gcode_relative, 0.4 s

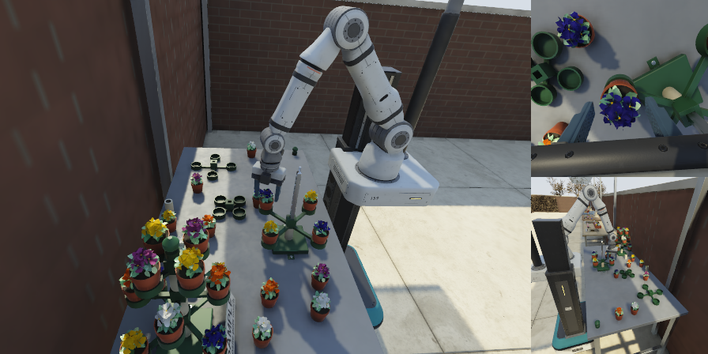R 116 -424 892, 0 0 -100, 42 91 0, 66. Base. Camera 914 -534 1506, -83 10 -55, 8 99 7

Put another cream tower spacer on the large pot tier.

G91 G1 X-10.1 Y-35.3 Z45.3 A-1.4 B-3.2 C-1.0 S60.3
